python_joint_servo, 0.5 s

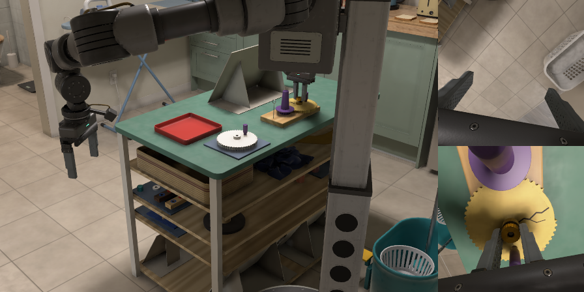R joints 22 83 -112 72 -1 11 -151, 93 -722 71, 0 0 -100, 89 -45 0, 27. L joints 83 34 -105 82 -70 -3 138, 558 299 234, 0 0 -100, 0 100 0, 110. Torso joints 944. Base. Camera -56 1351 846, 21 -87 -44, -97 -23 -1
right.servo_j([0.391, 1.451, -1.954, 1.265, -0.011, 0.197, -2.631])
right.gripper.move(0.027)
left.servo_j([1.443, 0.595, -1.834, 1.432, -1.226, -0.059, 2.411])
left.gripper.move(0.110)
torso.move(0.944)
base.move(0.000, 0.000, 0.000)

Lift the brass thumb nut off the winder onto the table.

right.servo_j([0.378, 1.447, -1.942, 1.258, -0.011, 0.200, -2.526])
right.gripper.move(0.040)
